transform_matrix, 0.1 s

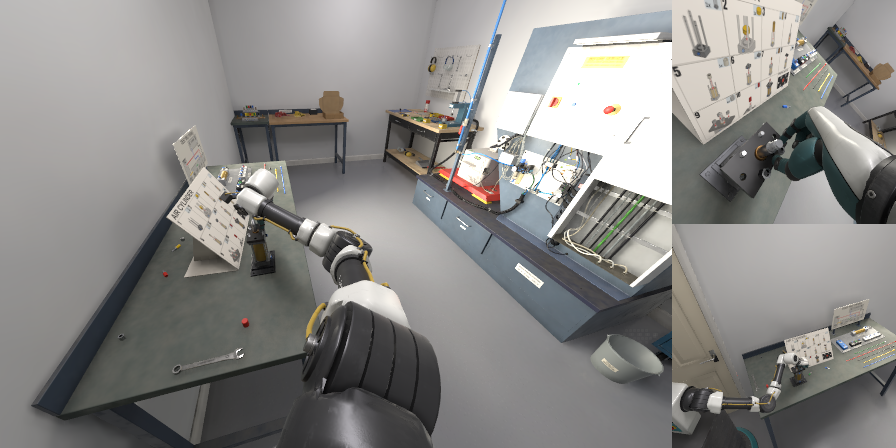R 457 -662 1038, 1 0 -100, 69 -72 1, 10, tips 15 29 124, 17 65 126, 6 44 74, -10 42 65, -22 40 58. Base. Head -74 35. Camera 22 -92 1510, 21 -79 -58, -96 -27 1
matrix: 0.724 0.690 0.010 0.457 0.690 -0.724 0.001 -0.662 0.008 0.006 -1.000 1.038; gripper: 0.010; thumb: 0.015 0.029 0.124; index: 0.017 0.065 0.126; middle: 0.006 0.044 0.074; ring: -0.010 0.042 0.065; little: -0.022 0.040 0.058
base: 0.000 0.000 0.000
head: -1.300 0.608

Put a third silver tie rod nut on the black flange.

matrix: 0.724 0.690 0.010 0.457 0.690 -0.724 0.000 -0.661 0.008 0.007 -1.000 1.062; gripper: 0.013; thumb: 0.015 0.027 0.124; index: 0.016 0.067 0.126; ring: -0.010 0.041 0.065; little: -0.022 0.039 0.059
head: -1.299 0.608
